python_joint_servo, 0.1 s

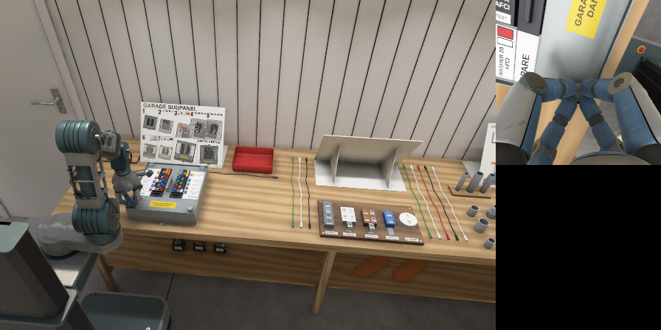R joints 94 -98 6 137 -1 37 -146, 313 -140 897, 0 1 -100, -88 47 0, 13, tips 0 -17 157, 16 0 158, 0 16 157, -16 0 157. Torso joints 596. Base. Camera -635 -696 1939, 76 6 -65, 9 -100 1
arm.servo_j([1.632, -1.719, 0.105, 2.389, -0.010, 0.648, -2.554])
arm.gripper.move(0.013)
arm.move_thumb(0.000, -0.017, 0.157)
arm.move_index(0.016, 0.000, 0.158)
arm.move_middle(0.000, 0.016, 0.157)
arm.move_ring(-0.016, 0.000, 0.157)
torso.move(0.596)
base.move(0.000, 0.000, 0.000)

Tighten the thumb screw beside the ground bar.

arm.servo_j([1.630, -1.718, 0.114, 2.395, -0.010, 0.632, -2.362])
arm.gripper.move(0.014)
arm.move_thumb(0.000, -0.016, 0.157)
arm.move_middle(0.000, 0.016, 0.158)
arm.move_ring(-0.016, 0.000, 0.158)
